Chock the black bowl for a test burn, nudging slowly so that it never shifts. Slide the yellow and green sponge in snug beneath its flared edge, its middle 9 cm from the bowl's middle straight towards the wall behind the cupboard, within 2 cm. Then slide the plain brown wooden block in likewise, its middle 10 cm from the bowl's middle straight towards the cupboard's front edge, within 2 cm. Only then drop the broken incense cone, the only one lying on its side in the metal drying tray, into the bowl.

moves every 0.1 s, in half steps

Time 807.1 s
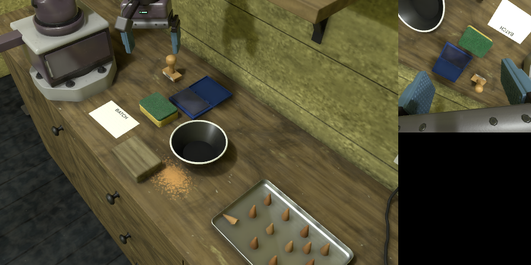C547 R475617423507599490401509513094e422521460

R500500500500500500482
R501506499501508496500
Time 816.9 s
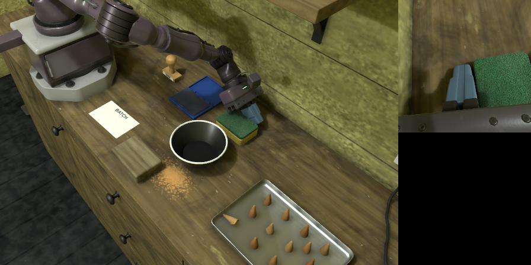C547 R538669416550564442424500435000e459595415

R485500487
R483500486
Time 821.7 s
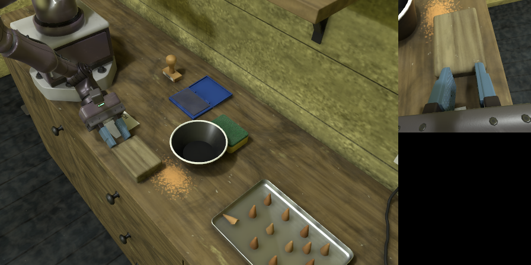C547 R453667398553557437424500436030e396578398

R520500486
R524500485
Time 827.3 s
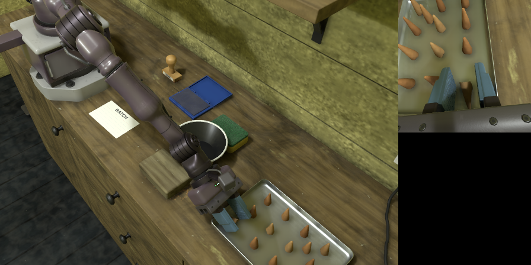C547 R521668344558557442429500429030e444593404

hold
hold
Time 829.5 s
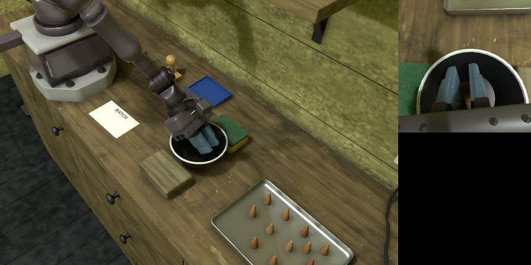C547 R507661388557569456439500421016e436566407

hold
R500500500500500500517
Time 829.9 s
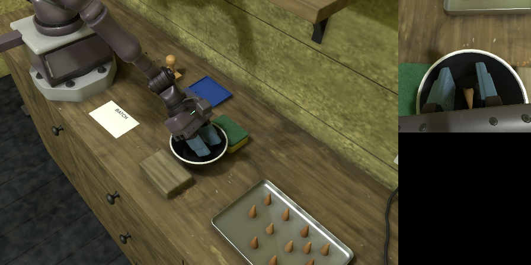C547 R507661388557569456439500421033e436566407

hold
hold
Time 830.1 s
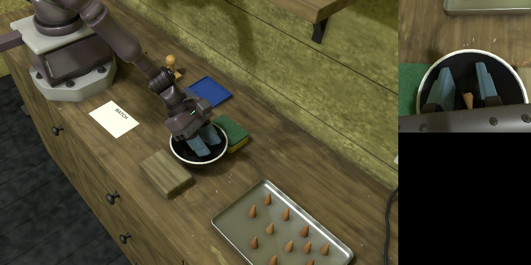C547 R507661388557569456439500421033e436566407

R500490500
R497478500
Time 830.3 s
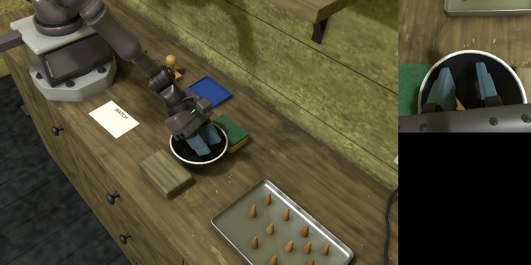C547 R507661388557569456439500421033e436565407

R496460501
R493442504499498499500
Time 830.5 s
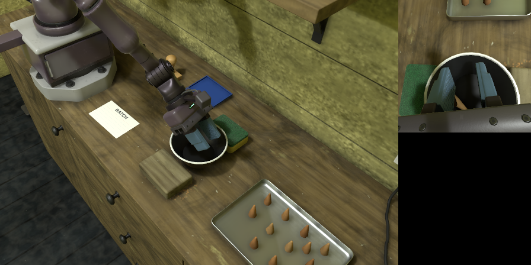C547 R506655388557569456439500421033e435561408

R479430507494500494500
R465426509493500490500
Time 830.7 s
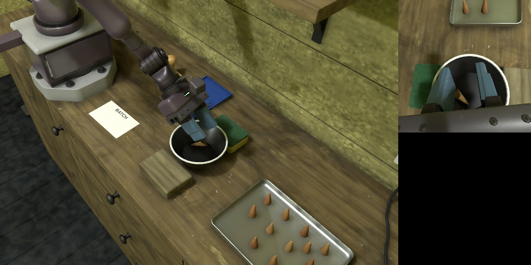C547 R503647389559566454439500421033e432555411

R459436512490500487500
R459448512490500487500
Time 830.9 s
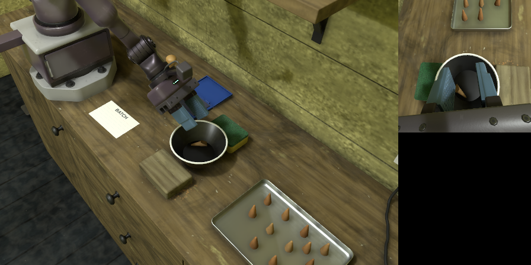C547 R500641390562563453439500420033e425550412

R469464508493500490500
R482478504494500494500
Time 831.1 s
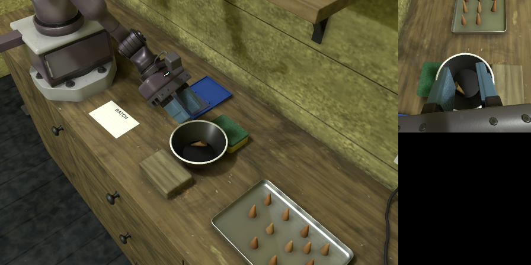C547 R496637391564559451439500420033e420547413

R491490503497500497500
hold
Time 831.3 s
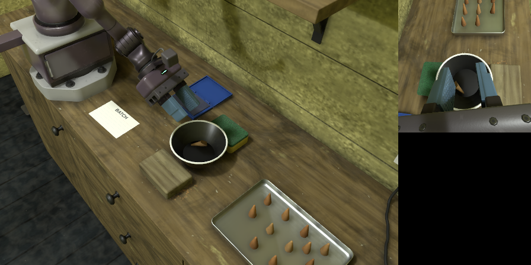C547 R495636392565558450439500420033e419547413

hold
hold
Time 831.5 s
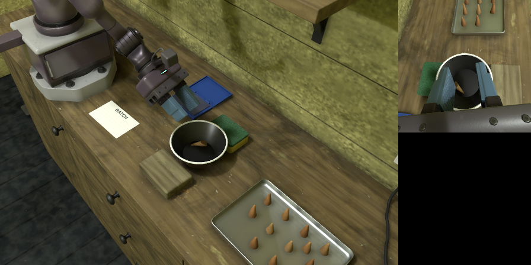C547 R495636392565558450439500420033e419547413

hold
hold
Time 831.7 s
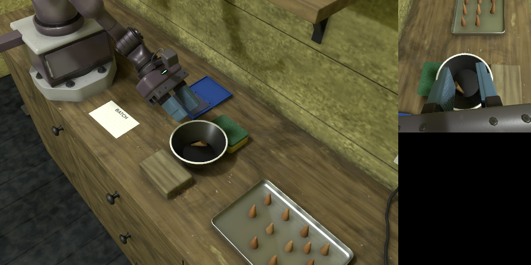C547 R495636392565558450439500420033e419547413

hold
hold
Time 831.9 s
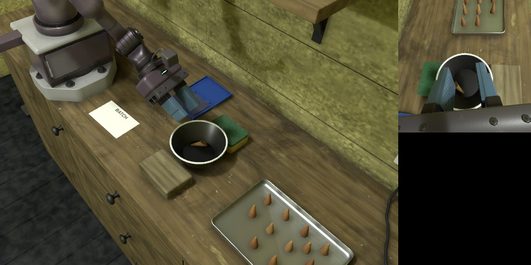C547 R495636392565558450439500420033e419547413

hold
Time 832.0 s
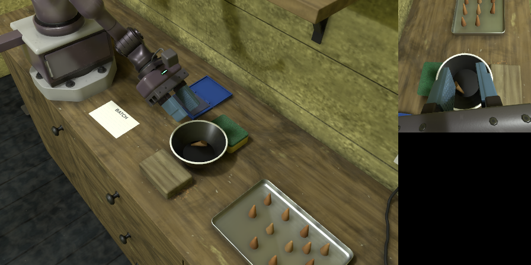C547 R495636392565558450439500420033e419547413

hold
hold
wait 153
done
